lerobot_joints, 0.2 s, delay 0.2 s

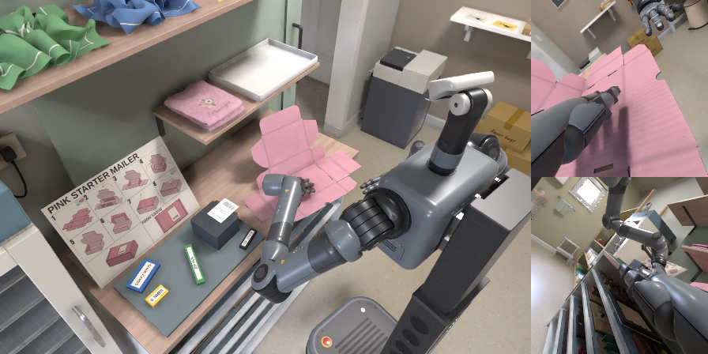R joints -29 37 7 115 107 -80 -90, 298 -235 806, 7 52 -85, 13 84 53, 28, tips 58 103 74, 33 142 96, 6 153 102, -22 144 97. L joints 19 46 -41 118 62 -58 -25, 466 65 844, 3 -6 -100, -27 96 -7, 29, tips 58 -103 74, 33 -143 96, 6 -154 100, -22 -144 97. Torso joints 683. Base. Camera -211 750 1933, 55 -44 -71, -62 -78 0
{"right_j1.pos": -29.5, "right_j2.pos": 37.1, "right_j3.pos": 7.1, "right_j4.pos": 115.5, "right_j5.pos": 107.0, "right_j6.pos": -79.7, "right_j7.pos": -89.6, "right_grip.pos": 29, "right_thumb_x.pos": 58.4, "right_thumb_y.pos": 103.0, "right_thumb_z.pos": 74.4, "right_index_x.pos": 33.3, "right_index_y.pos": 142.4, "right_index_z.pos": 96.2, "right_middle_x.pos": 5.6, "right_middle_y.pos": 153.1, "right_middle_z.pos": 101.6, "right_ring_x.pos": -21.9, "right_ring_y.pos": 144.4, "right_ring_z.pos": 97.0, "left_j1.pos": 18.5, "left_j2.pos": 45.7, "left_j3.pos": -41.1, "left_j4.pos": 117.8, "left_j5.pos": 61.8, "left_j6.pos": -57.9, "left_j7.pos": -24.7, "left_grip.pos": 30, "left_thumb_x.pos": 58.5, "left_thumb_y.pos": -103.4, "left_thumb_z.pos": 73.6, "left_index_x.pos": 33.3, "left_index_y.pos": -142.9, "left_index_z.pos": 96.3, "left_middle_x.pos": 5.6, "left_middle_y.pos": -154.2, "left_middle_z.pos": 100.2, "left_ring_x.pos": -21.9, "left_ring_y.pos": -144.4, "left_ring_z.pos": 97.4, "t1.pos": 682.8, "forward.pos": 0.0, "left.pos": 0.0, "turn_left.pos": 0.0}

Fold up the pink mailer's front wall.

{"right_j1.pos": -24.2, "right_j2.pos": 28.5, "right_j3.pos": -2.7, "right_j4.pos": 105.8, "right_j5.pos": 105.5, "right_j6.pos": -77.2, "right_j7.pos": -97.2, "right_grip.pos": 29, "right_thumb_x.pos": 58.2, "right_thumb_y.pos": 103.3, "right_thumb_z.pos": 74.5, "right_index_x.pos": 33.3, "right_index_y.pos": 143.1, "right_index_z.pos": 96.0, "right_middle_x.pos": 5.6, "right_middle_y.pos": 153.1, "right_middle_z.pos": 101.6, "right_ring_x.pos": -22.0, "right_ring_y.pos": 144.9, "right_ring_z.pos": 96.5, "left_j1.pos": 18.5, "left_j2.pos": 44.5, "left_j3.pos": -42.7, "left_j4.pos": 115.2, "left_j5.pos": 60.7, "left_j6.pos": -56.9, "left_j7.pos": -25.4, "left_grip.pos": 28, "left_thumb_x.pos": 58.2, "left_thumb_y.pos": -103.7, "left_thumb_z.pos": 73.7, "left_index_x.pos": 33.1, "left_index_y.pos": -142.9, "left_index_z.pos": 96.2, "left_middle_x.pos": 5.6, "left_middle_y.pos": -153.1, "left_middle_z.pos": 100.0, "left_ring_x.pos": -21.9, "left_ring_y.pos": -141.6, "left_ring_z.pos": 100.1, "t1.pos": 682.3, "forward.pos": -0.1, "left.pos": 0.0, "turn_left.pos": 0.1}
